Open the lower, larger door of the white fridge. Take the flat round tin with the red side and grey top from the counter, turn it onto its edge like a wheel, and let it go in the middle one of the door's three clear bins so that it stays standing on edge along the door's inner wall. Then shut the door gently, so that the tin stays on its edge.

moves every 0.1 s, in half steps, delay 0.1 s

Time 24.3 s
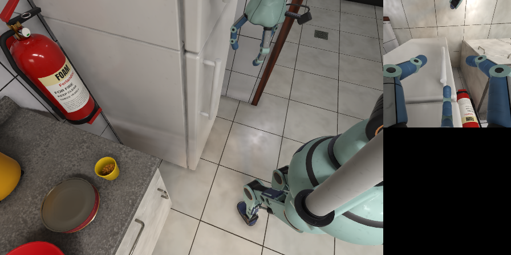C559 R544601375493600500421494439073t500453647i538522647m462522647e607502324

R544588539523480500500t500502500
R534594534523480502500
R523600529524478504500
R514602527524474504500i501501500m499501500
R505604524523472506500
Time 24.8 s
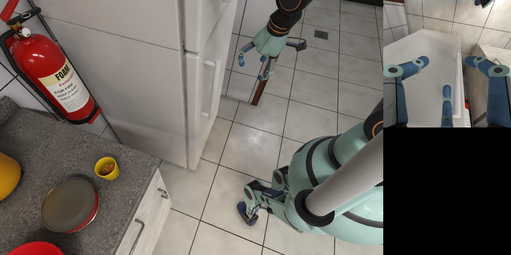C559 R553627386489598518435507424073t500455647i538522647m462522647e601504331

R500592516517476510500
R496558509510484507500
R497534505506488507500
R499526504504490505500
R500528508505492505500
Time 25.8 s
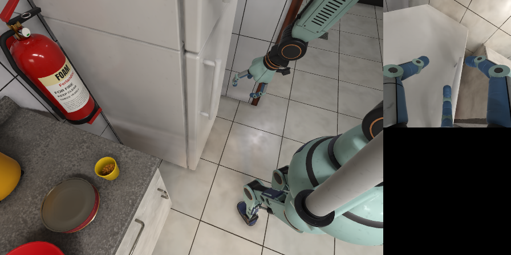C559 R551654390467592523459508409073t500455647i539522647m461522647e588515353

R496556499501472525500
R495548489499474527500
R493540481500476529500
R488534479500478531500
R481530478500480531500
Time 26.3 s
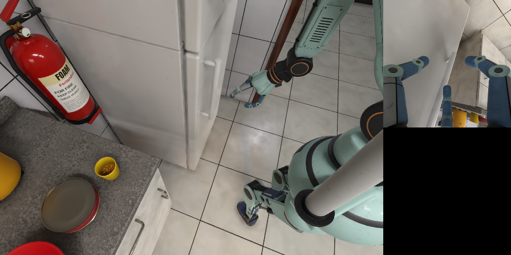C559 R549666387443581513479502402073t500455647i539522647m461522647e587527370

R469526480501480533500
R454524484503482534500
R449522489502486531500
R453516495503490524500
R466510497502494516500
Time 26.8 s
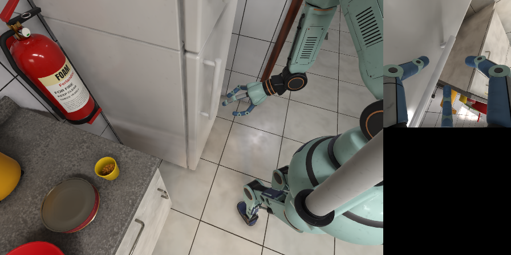C559 R538672383421562503495500400073t500455647i539522647m461522647e585545386

R485504498500498508500
hold
hold
R476506503t500505500i496497500m504497500
R451512503
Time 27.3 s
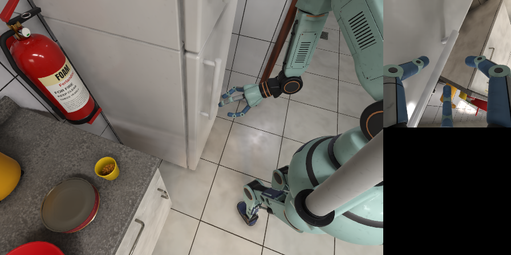C559 R534672383418557502497500400073t500455647i539522647m461522647e582551388

R437514505t500505500i496497500m504497500
R437514505t500505500i495498500m505498500
R449512504t500505500i495498500m505498500
R463508502t500505500i495498500m505498500
R482504501t500505500i495497500m505497500
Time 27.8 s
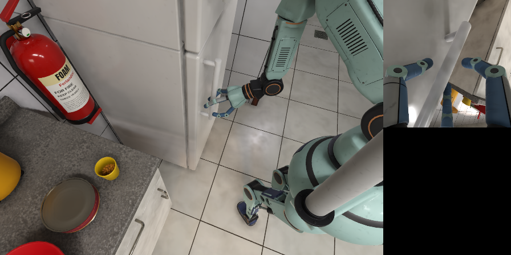C559 R518676384418557502497500400056t500464647i531518647m469518647e570554384

R494500502t500505500i495497500m505497500
R498500501t500505500i495497500m505497500
Rt500505500i495497500m505497500
R498500501t500505500i495497500m505497500
Rt500505500i495497500m505497500
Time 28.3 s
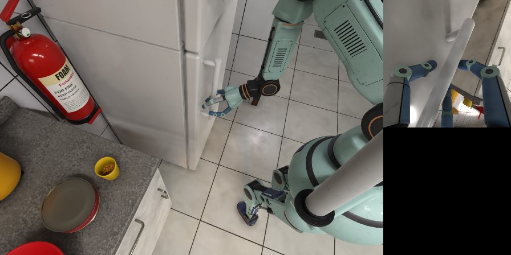C559 R517676384418557502497500400042t500471647i525515647m475515647e569554383

Rt500505500i495497500m505497500
R498500501t500505500i495497500m505497500
Rt500505500i495497500m505497500
R498500501t500505500i495497500m505497500
Rt500505500i495497500m505497500
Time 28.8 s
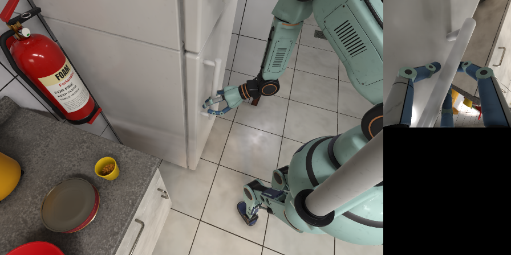C559 R516676384418557502497500400026t500479647i518511647m482511647e569554383

R499500502t500505500i495496500m505497500
Rt500505500i494496499m505497499
R498500501t500505500i494496499m505497500
R498500501t500505500i494495499m505497500
R499500502t500505500i494495499m504497500
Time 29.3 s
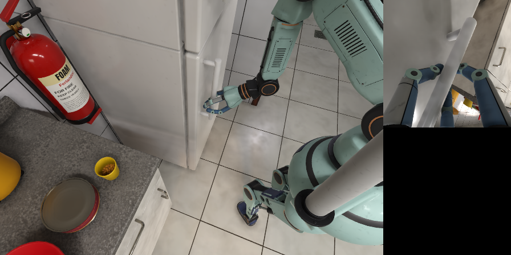C559 R516676384418557502497500400012t500486647i512508647m489507647e569554383

R499500502t500505500i494495499m505497500
Rt500505500i494495499m505497500
R499500502t500505500i494494499m505497500
R499500502t500512493i483488488m515491489
Rt500524483i470480472m529483473
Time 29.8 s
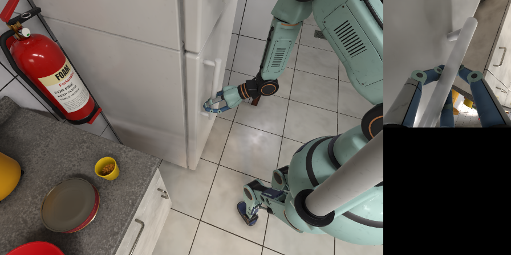C559 R515676384418557502497500400001t500492648i508507649m494504648e569554383

Rt500532473i462475456m537479457
R506498500t500530475i464476459m536479459
R518498497t500530476i464476460m537479460
R526498495
R534498495
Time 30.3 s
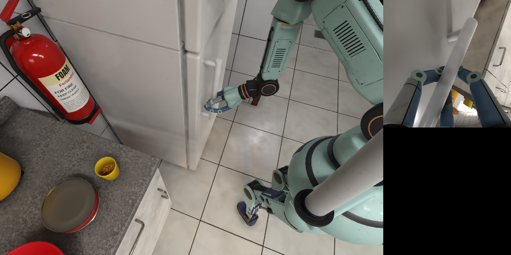C559 R516677384418557502497500400000t500494645i504506645m495502646e569555383

R545498491499502498500
R554496491
R556496491500504500500i466476461
R544496494
R522498498
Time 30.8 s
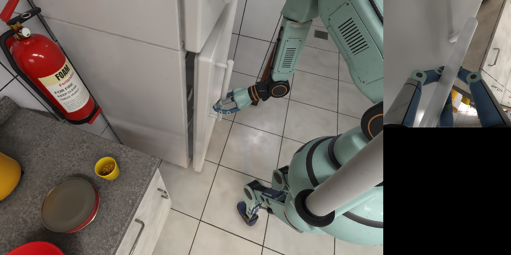C559 R526677382418557503495499400000t500494645i503506645m495502646e574555386

hold
hold
R525498499t500528478i467477464m536481463
R553498496502502499500t500524483i472480472m531484471
R582498496502504499500t500521486i475481477m528485476
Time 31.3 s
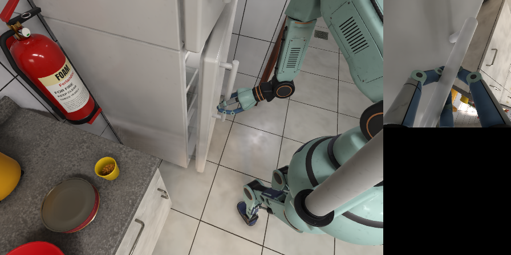C559 R533677382418557504495500400000t500494645i503506645m494502646e580555389

R599498499500506500500t500519488i477483480m526487479
R609498503500506500500t500518489i479484482m524488481
R610498508500504500500t500516490i480484484m523488483
R612498514500504500500t500516491i481485485m522489484
R611500519500506500500t500515491i482485485m521489485
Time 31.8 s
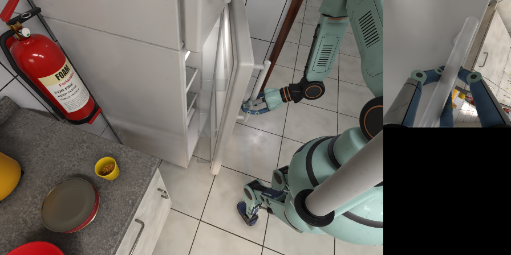C559 R558676382418557508491500400000t500494645i504506646m494502646e600556396

R608500523500506500500i482486485
R608500528500504500500t500514491i483486486m520490485
R605500535502504499500m520490486
R603500540502504499500t500514492
R600502545500504500500i483486487
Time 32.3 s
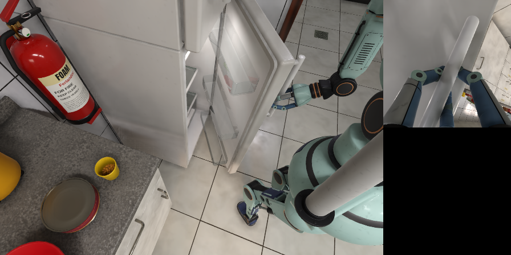C559 R587676389419557512485500401000t500494645i504506646m494502646e632555395

R601502548500506500500
R607502561501506498500m520488486
R632498579500506500500
R504502505499500502500i489466485m529468480
Rt500503498i489476487m529453479
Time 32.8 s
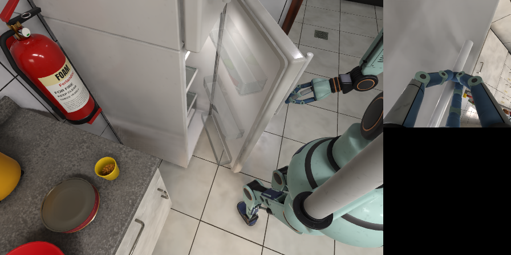C559 R609676400420558517481503402007t500501642i496510644m495521649e648555389

Ri491485490m520473483
Rt500516492i498496498m506480491
R487504499i503501503m503485494
R493504498t500512493i505503504m504491494
R512502484t500496498i519511510m491498501
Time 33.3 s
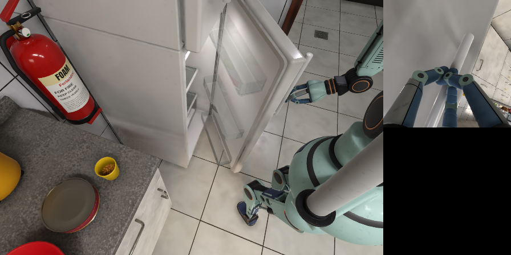C559 R601677394419557513484500401004t500497646i487493633m509507641e645555391

R525500470499500498500t500474502i538522514m471511506
R521498465500498500500t500466503i542525515m464515506
R508498469t500471502m467515504
Rt500484500i523513503m478505501
R499500496t500492499
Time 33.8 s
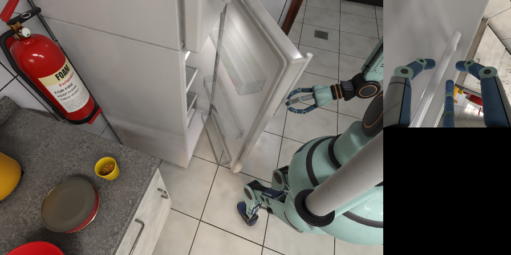C559 R604677387419557513484500401049t500465648i525515647m474521647e650555388

Rt500497499
hold
hold
R480500503t500504500i497498500m503498500
R460500507t500506500i496498500m505497500
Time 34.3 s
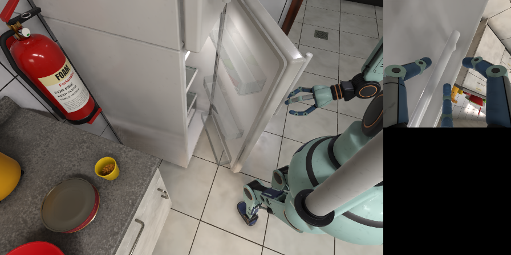C559 R603677387419557513484500401062t500460647i534519647m466519647e649555389

R448500508i496498500
R446500509t500506500i495498500m505497500
R456500506500500500500t500506500i496498500m505497500
R472500504t500506500i496497500m505497500
R484500502t500506500i496497500m504498500
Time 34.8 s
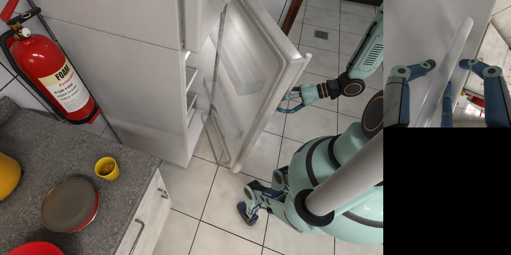C559 R591677389419557512485500401045t500470647i528516647m475515647e638556393

Rt500506500i496497500m504498500
Rt500506500i496498500m504497500
R499500502t500506500i495498500m504498500
Rt500506500i496498500m504497500
Rt500506500i496497500m504498500
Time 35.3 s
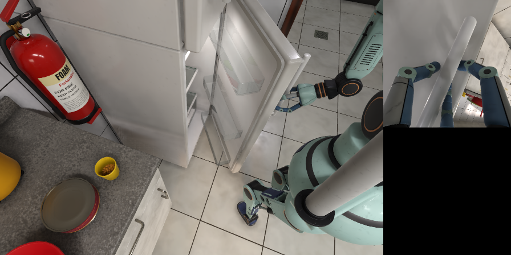C559 R590677390419557513485500401030t500479647i522513647m480511647e637556394

Rt500506500i496497500m504498500
R498500501t500506500i496497500m504498500
Rt500506500i495498500m504497500
R498500501t500506500i495498500m504497500
Rt500506500i495498500m504497500
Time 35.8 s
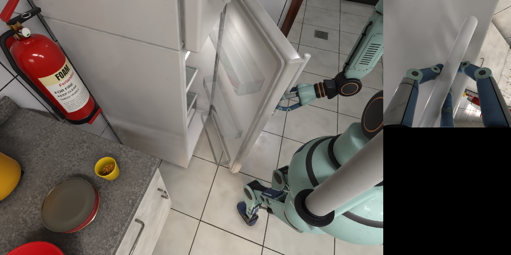C559 R589677390419557513485500401016t500487647i516509647m485508647e636556394

R498500501t500506500i495497500m505498500
Rt500506500i495497500m505498500
R499500502t500500499i495497500m505498500
Rt500499499i495497500m505497500
R498500501i495497499m505497499
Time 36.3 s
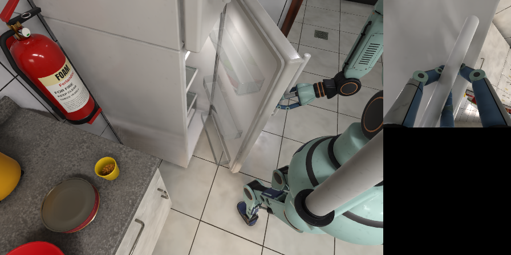C559 R589677390419557513485500401003t500492647i509506647m492505647e636556394

Ri494496499m505497499
Rt500504498i495496497m505497497
Rt500510495i488492492m512493492
Rt500516492i482489487m518490487
Rt500516491i481488486m519489486
hold
Rt500514492
R505498503
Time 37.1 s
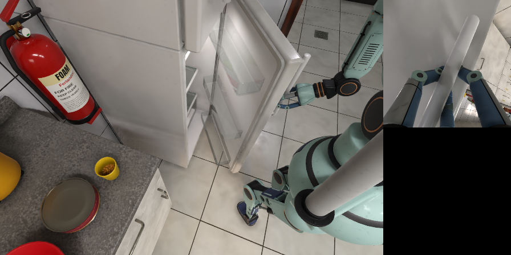C559 R589677390419557513484500401000t500494646i506505646m495503646e636556394

R509498504
R512500505
R510500506
R510500506
R512500505
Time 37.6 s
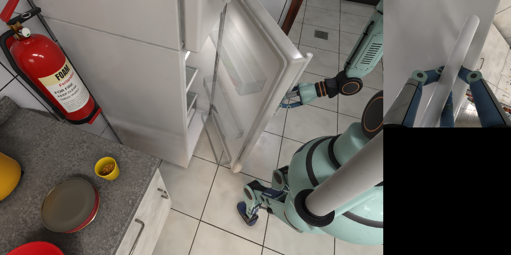C559 R591677391419557513484500401000t500494646i505505646m494504646e638556393

R514500506i483488487
R515500508500502500500
R517500510
R519500509
R521498509
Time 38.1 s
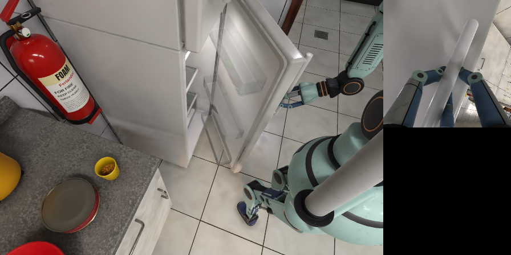C559 R593677392419557513483499401000t500495646i503510646m494504647e639556393

R502500501500500500500
hold
hold
hold
hold
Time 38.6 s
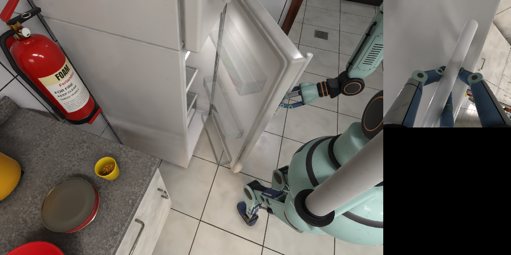C559 R593677392419557514483500401000t500495646i502510646m494503646e639556393

hold
hold
R498498501499498498500t500523484i475477475m530484474
R494496500t500530476i468473462m537479460
R491496498499498498500t500531475i467473461m538479459
R489496497501498498500
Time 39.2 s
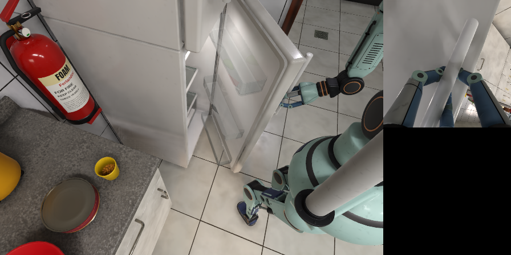C559 R592677392419557513484499401000t500495645i500508644m493501646e638555393

R489496497i470475464
R490498494500498500500
R491500496500498500500t500525481i476478473m535484468
R489500499t500526481i475478472m536484467
R488500501t500529477i473476467m539482461
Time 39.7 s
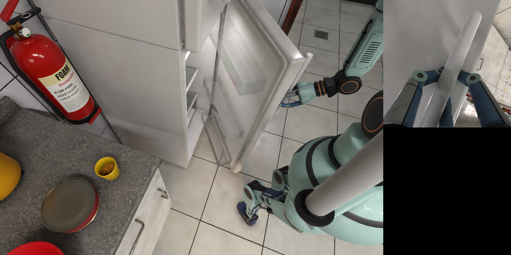C559 R589676391419558512485500401000t500495645i498507643m492500646e636554393

R488500501t500530476i471476465m540481459
R486500502
R484500500
R479500500t500527479i474477469m537483464
R474502497499500498500t500522484i480480477m531487472
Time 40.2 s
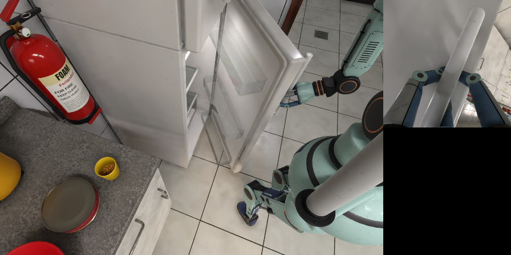C559 R588676391419557512486501401000t500495645i499507643m493500646e634554394

R472502495t500516489i486484485m524491481
R478502496t500509493i494488492m518495488
R491500496t500503497i502493498m510500495
R493500498t500499500i508496501m504504499
R489500497
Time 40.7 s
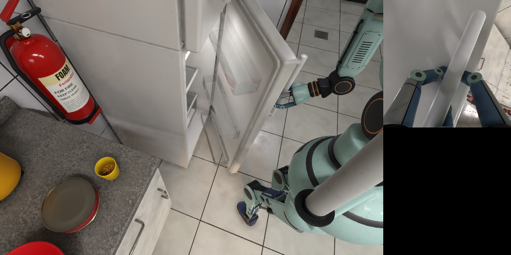C559 R583676390419558512486500401000t500493645i502506644m492501646e629554395

R489500497t500500499
hold
hold
Ri500497499
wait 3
Rt500502500
Ri499497500
hold
hold
R508500500t500494501i505501501m496504501
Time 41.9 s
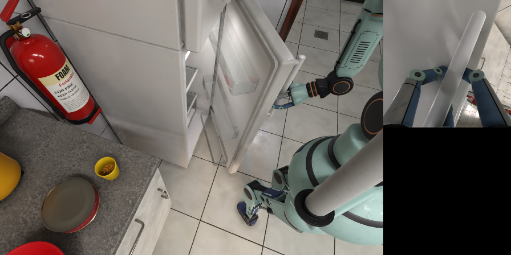C559 R582676389419558512485500401000t500493645i506506645m492503646e628554395

R518500497t500472504i524512504m477515504
R518500497t500458503i541522502m460525502
R512498499t500460500i540522500m459524500
R508498498t500472497m462522496
R510498497m473515493
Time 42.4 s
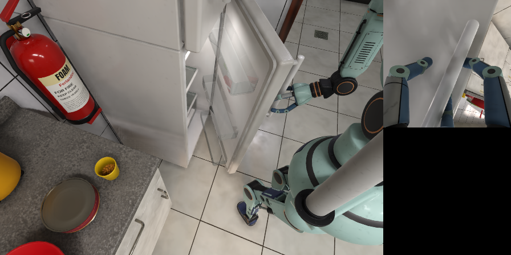C559 R585676389419558512486500401083t500451648i543526648m458525649e632554394

R524498495t500494499m492504497
R540494495m503498501
R559490490
R579484486498500501500i500499500m506496502
R580464473489500499500t500501500i499499500m504497500
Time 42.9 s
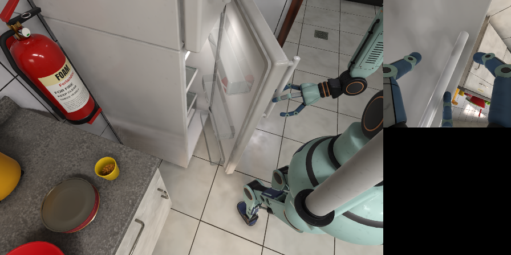C559 R594675388420558512485500401104t500441646i551530647m446532646e640553391

R566438461480498495500
R543418455471498492500
R521410457464500489500
R506406461459500489500
R492408465462500490500
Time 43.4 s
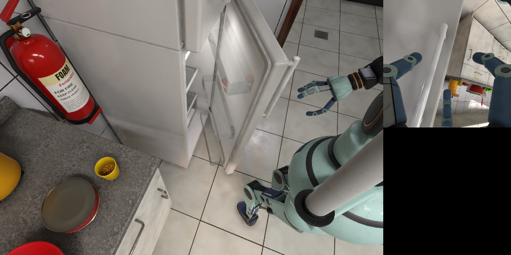C559 R610657377423564500484481403100t500442646i550529647m450529646e645532374

R480410466462502490500
R474414468462504490500
R468414467460504491500
R464420469462504490500
R458422470461506488500
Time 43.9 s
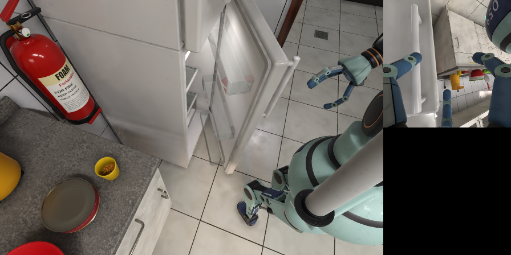C559 R604631366430568477476448418100t500442646i550529647m450529646e623509349

R453428472464506489500
R447434473464508489500
R441440475464510489500
R433448477464512489500
R428456481464514489500
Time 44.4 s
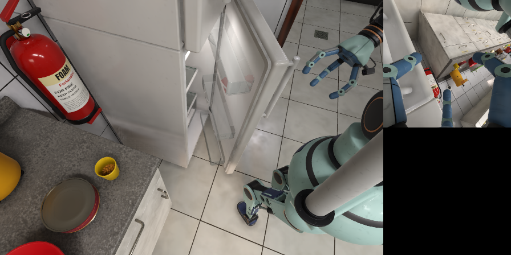C559 R592614359435566462464429439100t500442646i550529647m450529646e613504335

R422462482466516489500
R417468484468518490500
R408476484466522491500
R403484486468524490500
R397492488471524492500
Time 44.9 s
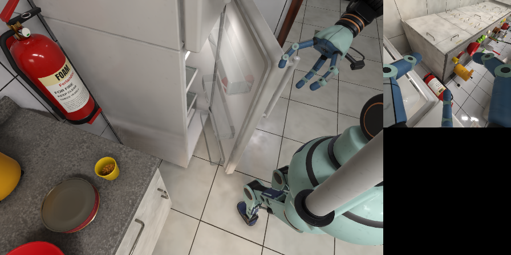C559 R570605353436560452448420471100t500442646i550529647m450529646e609502327

R391500489471526494500
R391506489473526493500
R391512489476526494500
R392516487478528496500
R393518482478530496500
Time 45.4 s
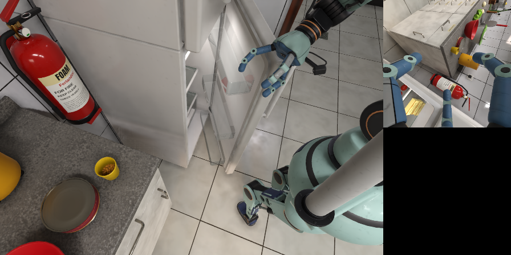C559 R537605349429552453438422508100t500442646i550529647m450529646e604504332

R393522476480530495500
R394526472480530495500
R396526469482530495500
R399526466484530496500
R399526458486532496500
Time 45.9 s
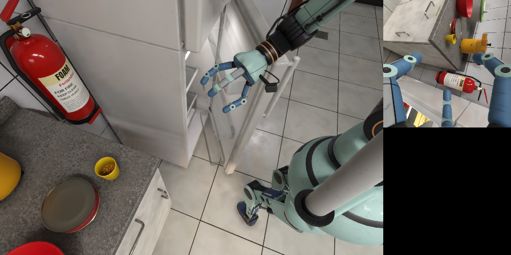C559 R508610342420547463441429539100t500442646i550529647m450529646e592507337

R402526455488530493500
R407526449488528495500
R408524445490528494500
R411524442490528494500
R411524436492528494500
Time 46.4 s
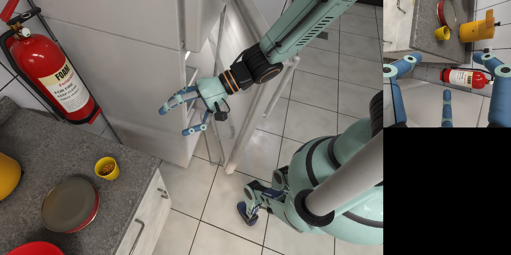C559 R482616328415548480451438561100t500442646i550529647m450529646e575512332

R415524433492528494500
R415522428492528494500
R417522426494528493500
R416522424494526493500
R418522423492526494500
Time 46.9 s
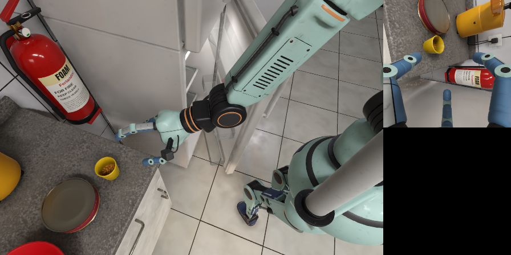C559 R461621312414551496464445576100t500442646i550529647m450529646e562517321

R423522424492526494500
R422522422492524494500
R422522422492522494500
R426520427492522494500
R433518432490520494500
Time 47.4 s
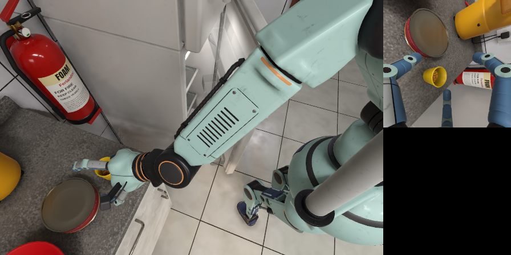C559 R436626289418556513482455587100t500442646i550529647m450529646e544532301

R451514445493516496500
R467510464495510497500
R482506482498504499500
R494502493
hold
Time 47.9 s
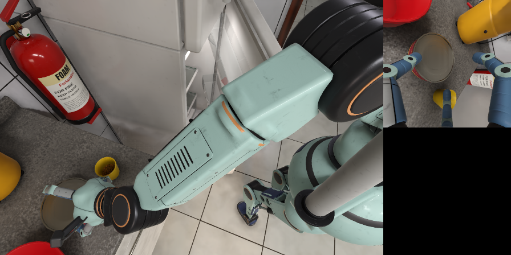C559 R427629279422560518490460591100t500442646i550529647m450529646e540540294

hold
R476506503501498502500
R450510506501496502500
R429514507501492502500
R417516509501490504500
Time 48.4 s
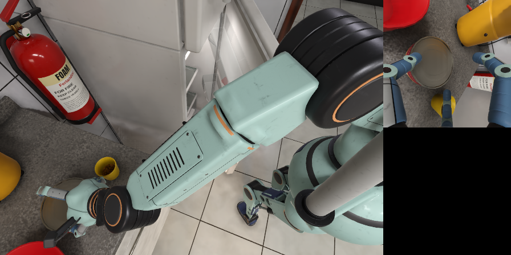C559 R421630279421559517489460591100t500442646i550529647m450529646e537544294

R409516509499490504500
R407516510499490504500
R407520510502490506500
R413522508502490506500
R433534506
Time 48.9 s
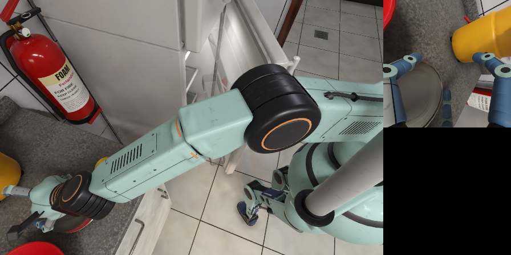C559 R397635281418557510483459589100t500442646i550529647m450529646e526566295

R459544503499496502500
R485542500
R506532498501498502500
R529518492
R550508484m498499500
